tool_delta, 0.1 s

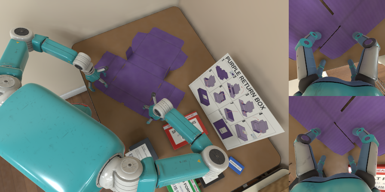R 42 990 238, -18 98 12, 84 22 -51, 101, tips 0 -57 123, 56 0 123, 0 57 123, -56 0 123. L -277 992 431, 17 98 -11, 84 -21 -50, 100, tips 0 56 123, 56 0 123, 0 -57 123, -56 0 123. Base. Camera 1018, -1 94 33, 100 1 0

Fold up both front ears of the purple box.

R499500502499500500501t500500500i500500500m500500500r500500500 L500500501500500500501t500500500i500500500m500500500r500500500 B500500500
